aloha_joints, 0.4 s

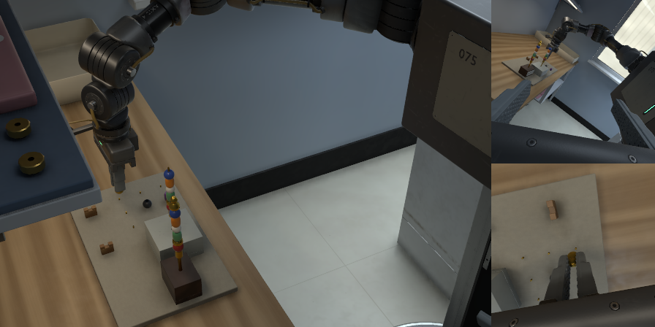R joints 97 49 -118 74 -68 9 -60, 570 -489 62, 4 0 -100, -8 -100 0, 10. L joints 11 53 26 136 -63 41 -79, 352 245 335, 12 -99 -12, -93 -15 34, 110. Torso joints 738. Camera 915 523 972, -41 -65 -64, -84 54 0
[0.187, 0.921, 0.457, 2.378, -1.092, 0.707, -1.382, 1.00, 1.690, 0.862, -2.052, 1.287, -1.179, 0.164, -1.041, 0.09, 0.738]

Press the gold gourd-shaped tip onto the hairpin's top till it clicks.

[0.187, 0.921, 0.458, 2.377, -1.092, 0.707, -1.382, 1.00, 1.893, 0.871, -2.072, 1.555, -1.290, 0.192, -0.875, 0.00, 0.738]
